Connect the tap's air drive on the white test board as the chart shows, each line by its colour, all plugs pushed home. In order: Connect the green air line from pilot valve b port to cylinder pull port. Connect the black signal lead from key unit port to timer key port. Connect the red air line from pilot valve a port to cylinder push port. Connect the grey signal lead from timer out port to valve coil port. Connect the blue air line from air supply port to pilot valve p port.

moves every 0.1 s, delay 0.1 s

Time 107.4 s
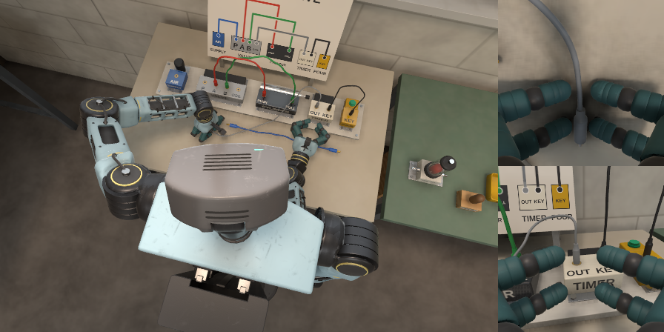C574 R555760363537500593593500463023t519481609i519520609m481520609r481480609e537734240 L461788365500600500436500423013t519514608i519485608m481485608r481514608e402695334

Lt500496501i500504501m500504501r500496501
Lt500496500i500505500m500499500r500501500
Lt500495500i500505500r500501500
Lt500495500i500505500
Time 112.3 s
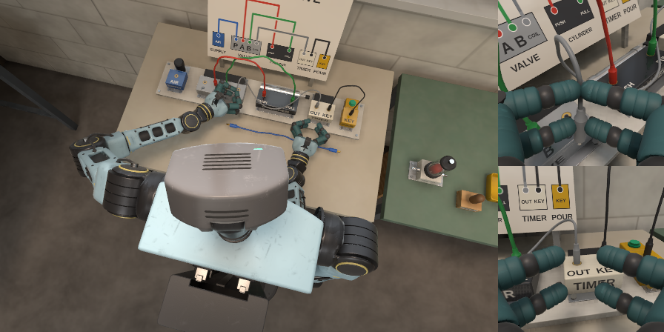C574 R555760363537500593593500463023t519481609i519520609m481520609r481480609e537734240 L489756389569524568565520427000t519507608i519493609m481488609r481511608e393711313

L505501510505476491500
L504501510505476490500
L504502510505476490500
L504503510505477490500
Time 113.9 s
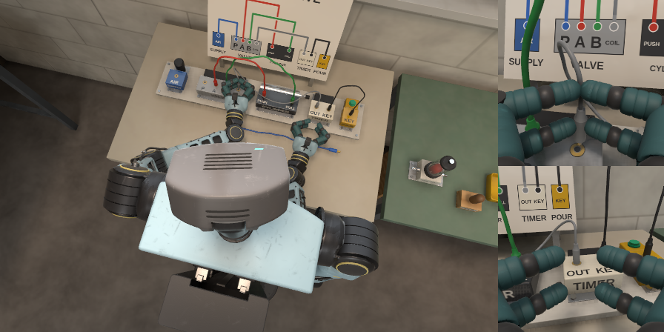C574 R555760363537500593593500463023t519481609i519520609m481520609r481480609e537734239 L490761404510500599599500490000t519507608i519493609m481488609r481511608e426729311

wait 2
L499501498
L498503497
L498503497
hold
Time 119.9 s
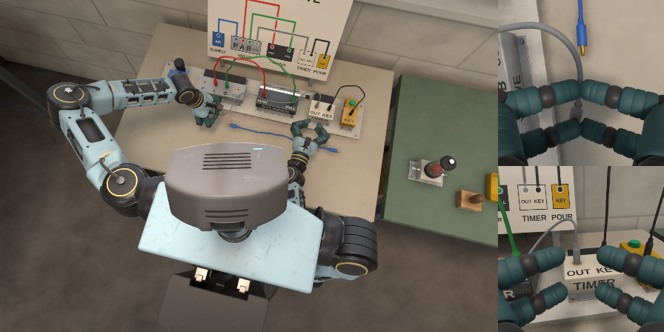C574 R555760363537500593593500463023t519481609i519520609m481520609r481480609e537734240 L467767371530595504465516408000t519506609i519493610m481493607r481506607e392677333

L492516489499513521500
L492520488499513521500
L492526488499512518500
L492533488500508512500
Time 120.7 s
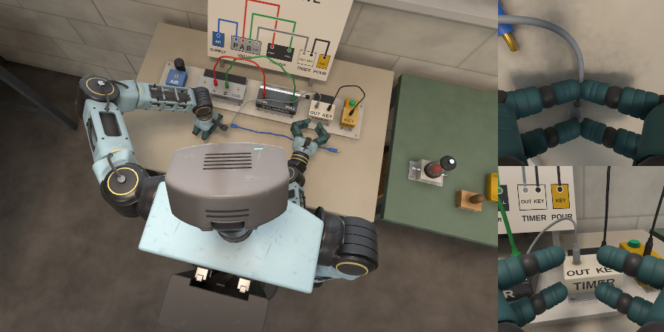C574 R555760363537500593593500463023t519481609i519520609m481520609r481480609e537734240 L461784364500600500445500417000t519506609i519493610m481493607r481506607e405682341

Lt500519507i500478507m500477510r500523510
Lt500523507i500474507m500473511r500527509
Lt500521504m500469511
Lm500468511
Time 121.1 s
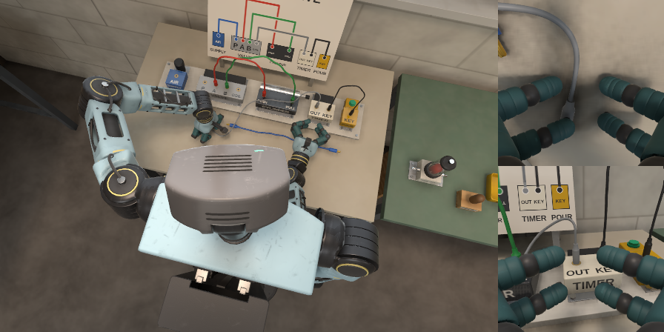C574 R555760362537500593593500463023t519481609i519520609m481520609r481480609e537734240 L461786363500600501445500417036t519525616i519474616m481485609r481527616e406683341

Lm500467510
Lm500466509
Lm500469507
Lm500492501
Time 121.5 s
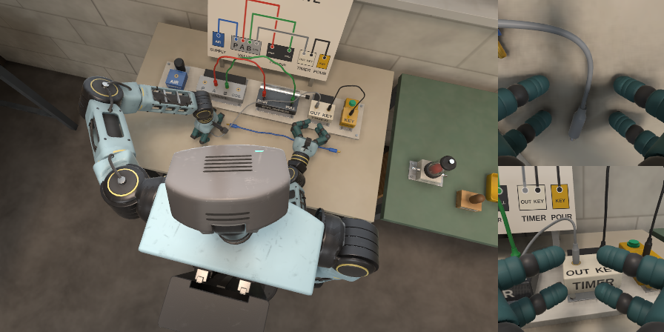C574 R555760363537500593593500463023t519481609i519520609m481520609r481480609e537734240 L461786364500600501445500417051t519534617i519467617m481465617r481534617e406683342

L499499500i500499500
L499493500
L499484500t500490492i500510492m500509492r500489492
L500475500t500489492m500512491
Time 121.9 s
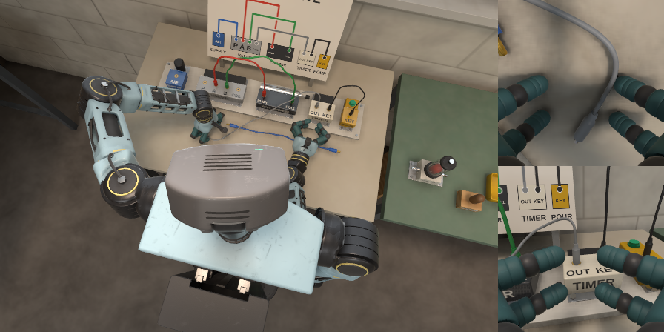C574 R555760363537500593593500463023t519481609i519520609m481520609r481480609e537734240 L461785364500600500445500417051t519534617i519466617m481463619r481534617e406682341

L501474498t500490493i500510493r500490493
Lt500495498i500508497m500509496r500492497
L501491498t500495500i500503499m500503498r500498499
Li500504500m500503499r500497500
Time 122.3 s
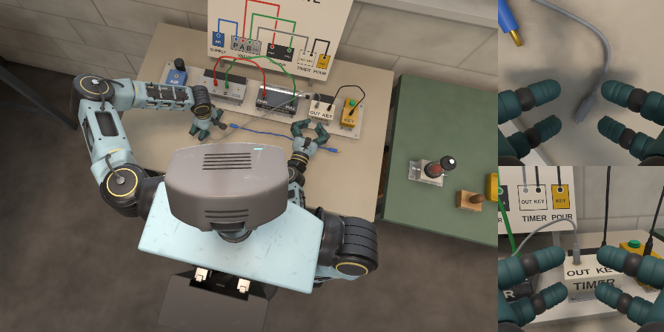C574 R555760363537500593593500463023t519481609i519520609m481520609r481480609e537734240 L461778364500600500445500417028t519522609i519478609m481476610r481522609e403679341

Lt500499500i500502500m500502499
Lt500498498i500505498m500505498r500495498
L500500499500501500500t500500499i500501500m500503500r500499500
L499500499500503500500
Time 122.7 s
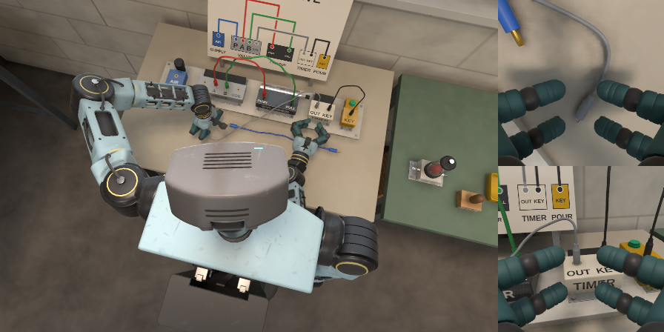C574 R555760363537500593593500463023t519481609i519520609m481520609r481480609e537734240 L461778364500600500445500417021t519519608i519481609m481480608r481519609e403679341

L497500499500507500500t500500501
L495500498500511500500t500500501
L494499498500515500500
L494500498500518500500
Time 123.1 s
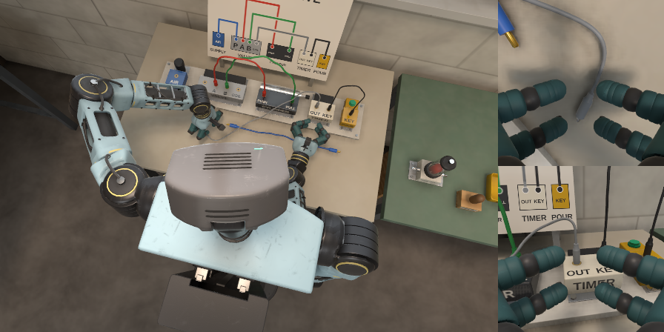C574 R555760363537500593593500463023t519481609i519520609m481520609r481480609e537734240 L460778364500600500438500421022t519519609i519481609m481481609r481519609e402679340

L494500498500520500500
L494500498500520500500e499496500
L495499498500518500500
L495499498500515500500
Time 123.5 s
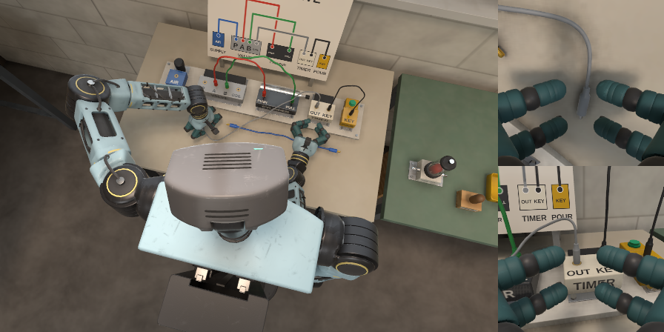C574 R555760363537500593593500463023t519481609i519520609m481520609r481480609e537734240 L457778363500600500423500437022t519519609i519481609m481481609r481519609e401678340

L495500498500512500500
hold
hold
L500499499
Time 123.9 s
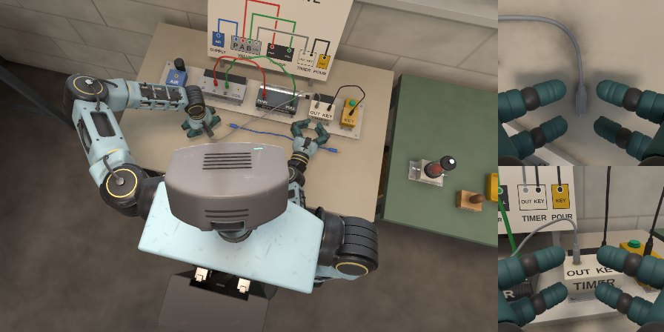C574 R555760363537500593593500463023t519481609i519520609m481520609r481480609e537734240 L456779363500600500415500447022t519519609i519481609m481481609r481519609e400677339

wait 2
L501505498
L501511498
L501517498
L501518498
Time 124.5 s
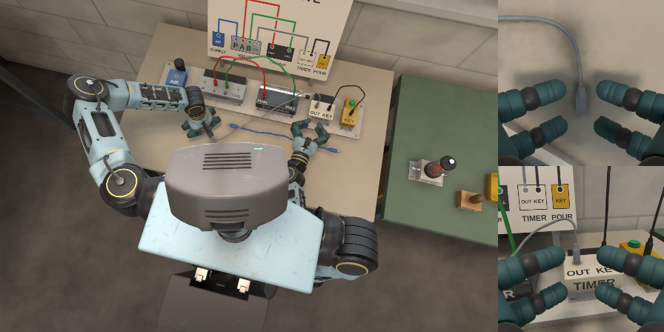C574 R555760363537500593593500463023t519481609i519520609m481520609r481480609e537734240 L456780363500600500415500447022t519519609i519481609m481481609r481519609e401678339

L501518498
L501516498501500500500
L500513499
L500510499
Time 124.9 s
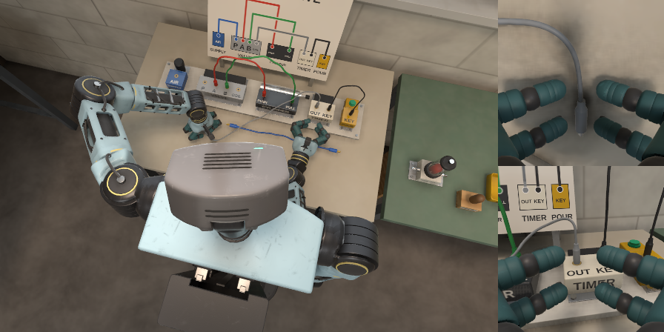C574 R555760363537500593593500463023t519481609i519520609m481520609r481480609e537734240 L456786363500600500415500447022t519519609i519481609m481481609r481519609e403681340

L500506499
hold
hold
Lt500495500i500505500m500505500r500495500
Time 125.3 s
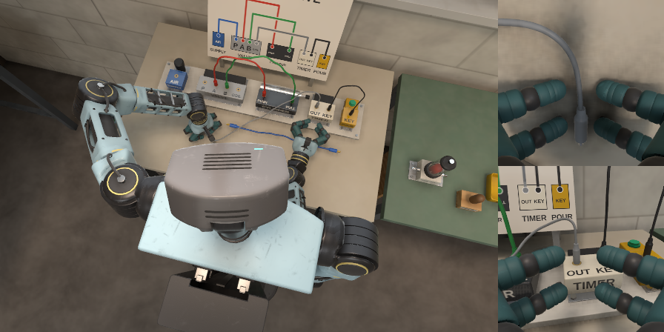C574 R555760363537500593593500463023t519481609i519520609m481520609r481480609e537734240 L456788363500600500415500447021t519519609i519481609m481481609r481519609e404682340

hold
Li500505500m500505500
Lt500496500i500505500m500505500r500496500
Lt500496501i500504501m500505501r500496501
